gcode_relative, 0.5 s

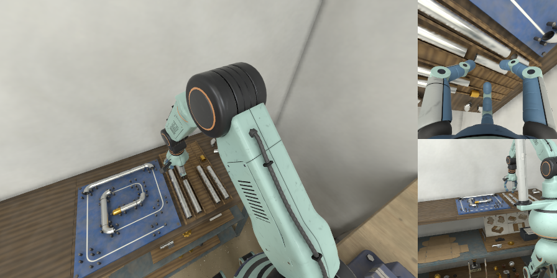R 513 93 878, 15 1 -99, 99 2 15, 52, tips 0 -33 147, 29 17 147, -29 17 147. Base. Camera 45 173 1528, 63 -32 -71, -45 -89 0

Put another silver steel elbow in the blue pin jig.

G91 G1 X23.9 Y-116.6 Z-5.0 A-0.2 B4.1 C0.5 S51.9
